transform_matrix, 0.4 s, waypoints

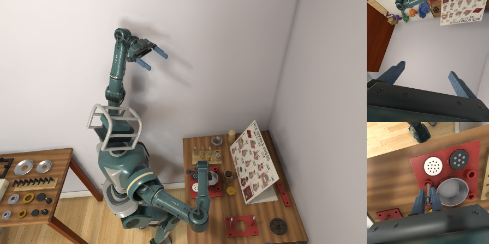R 362 -279 881, 1 0 -100, 51 86 0, 15. L 346 18 1596, 33 -86 -39, 91 40 -10, 110. Base. Camera -5 -880 2212, 30 61 -73, 84 -53 -10
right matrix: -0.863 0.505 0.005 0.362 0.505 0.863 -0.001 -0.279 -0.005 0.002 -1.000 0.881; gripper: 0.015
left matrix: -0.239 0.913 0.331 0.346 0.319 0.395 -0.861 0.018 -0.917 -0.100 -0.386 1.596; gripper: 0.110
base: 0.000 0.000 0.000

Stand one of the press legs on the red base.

right matrix: -0.863 0.505 0.005 0.362 0.505 0.863 0.001 -0.279 -0.004 0.003 -1.000 0.860; gripper: 0.000
left matrix: -0.239 0.913 0.331 0.346 0.319 0.395 -0.861 0.019 -0.917 -0.100 -0.386 1.596
